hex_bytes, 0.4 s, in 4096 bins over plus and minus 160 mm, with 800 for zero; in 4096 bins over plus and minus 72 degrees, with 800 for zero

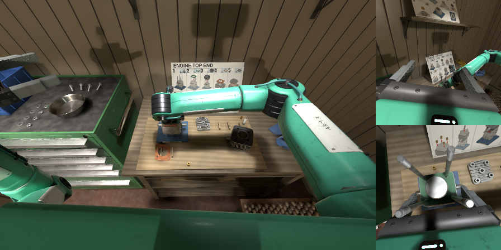R -83 495 448, 1 86 51, 100 -2 2, 106. L -335 160 298, 64 7 76, 76 10 -65, 110. Base. Head 2 50. Camera 641, 0 77 64, 100 0 0

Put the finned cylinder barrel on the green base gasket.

8067FF673800800800000800800800800800800000800800800800800
